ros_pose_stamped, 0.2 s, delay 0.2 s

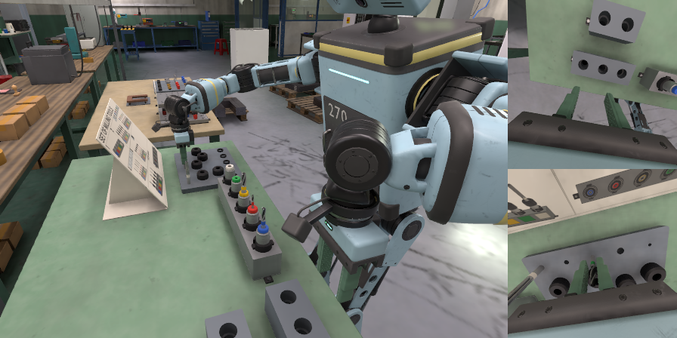R 520 -384 900, 0 0 -100, 0 -100 0, 17. L 378 401 1058, 0 0 -100, -1 -100 0, 46. Base. Camera 592 655 1413, -28 -83 -48, -95 32 1
right_pose: {position: {x: 0.5197, y: -0.3836, z: 0.8999}, orientation: {x: 1.000, y: -0.002, z: -0.001, w: 0.000}}
right_gripper: {position: 0.0168}
left_pose: {position: {x: 0.3779, y: 0.4010, z: 1.0579}, orientation: {x: -1.000, y: 0.005, z: 0.000, w: 0.000}}
left_gripper: {position: 0.0463}
base: {forward: 0.0000, left: 0.0000, turn_left: 0.000}

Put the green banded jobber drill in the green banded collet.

right_pose: {position: {x: 0.5197, y: -0.3840, z: 0.9048}, orientation: {x: 1.000, y: -0.003, z: -0.001, w: 0.000}}
right_gripper: {position: 0.0001}
left_pose: {position: {x: 0.3778, y: 0.4011, z: 1.0575}, orientation: {x: -1.000, y: 0.005, z: 0.000, w: 0.001}}
base: {forward: -0.0001, left: 0.0001, turn_left: 0.000}
